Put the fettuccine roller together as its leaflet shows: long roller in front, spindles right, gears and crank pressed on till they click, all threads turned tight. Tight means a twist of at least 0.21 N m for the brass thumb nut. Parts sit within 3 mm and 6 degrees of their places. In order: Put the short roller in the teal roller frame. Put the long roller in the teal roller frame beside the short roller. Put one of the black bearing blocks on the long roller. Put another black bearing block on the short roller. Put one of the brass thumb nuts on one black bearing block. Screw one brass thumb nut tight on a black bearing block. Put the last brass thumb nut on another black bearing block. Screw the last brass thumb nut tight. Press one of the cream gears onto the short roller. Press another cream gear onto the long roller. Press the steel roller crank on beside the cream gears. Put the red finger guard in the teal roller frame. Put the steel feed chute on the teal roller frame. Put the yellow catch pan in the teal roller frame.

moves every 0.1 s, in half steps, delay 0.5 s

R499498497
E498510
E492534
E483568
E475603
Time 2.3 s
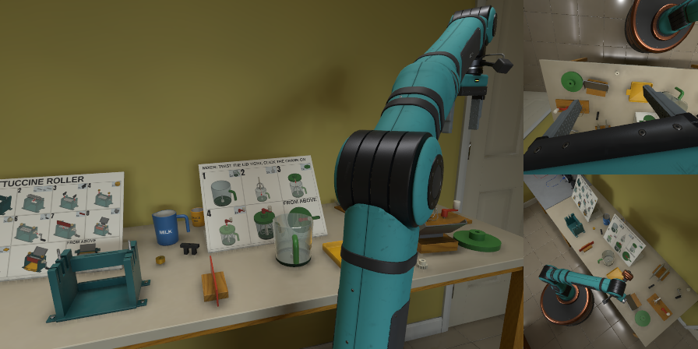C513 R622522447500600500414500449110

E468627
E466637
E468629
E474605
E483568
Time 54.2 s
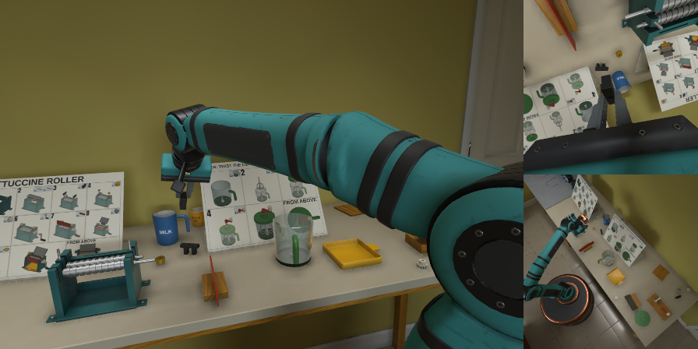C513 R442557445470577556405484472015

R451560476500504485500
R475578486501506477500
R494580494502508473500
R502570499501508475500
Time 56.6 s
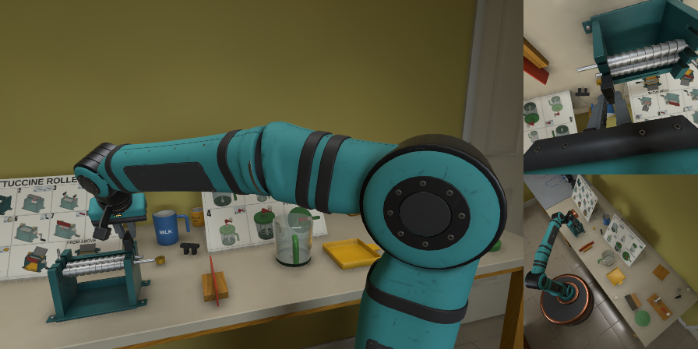C513 R416577433485582556403499475015

R502508500
R501518502
R500528502
R500534500
R502532499
R502524499501502502500
R502514499
R502506499
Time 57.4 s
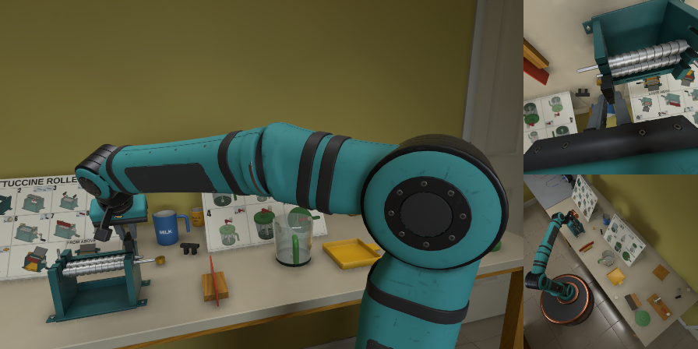C513 R416579434485581556403499475015

R502502499500500500500
hold
hold
R500502498500500500511
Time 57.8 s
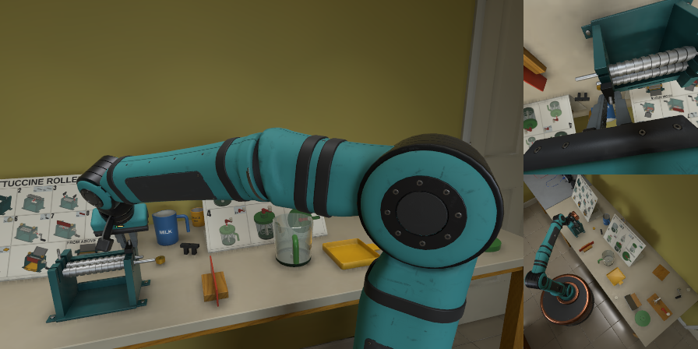C513 R416584434485581556403499475015

hold
hold
hold
R503492497
R505476487
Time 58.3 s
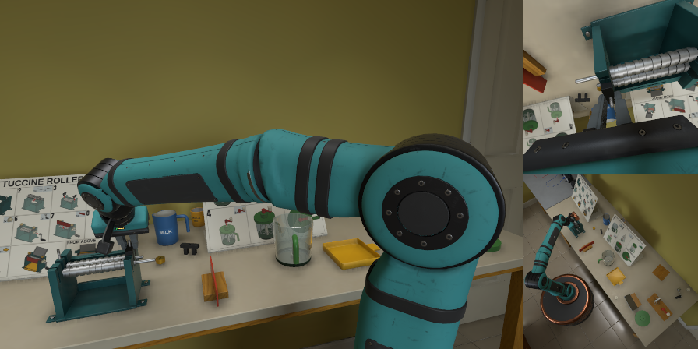C513 R416584434485581556403499476015

R509458473
R511446464
R511448464
R508464477
hold
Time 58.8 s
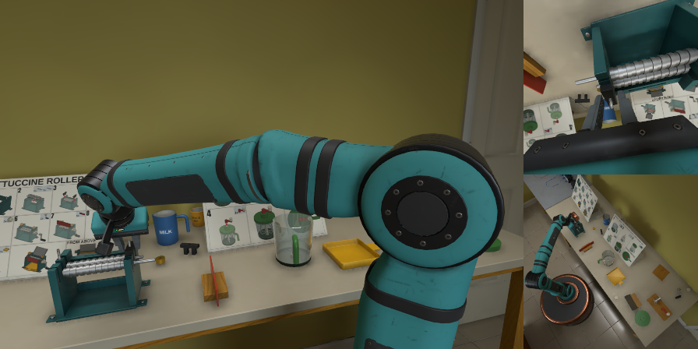C513 R416585434485581556403499476026

R503492497
hold
hold
R509498513501490502512
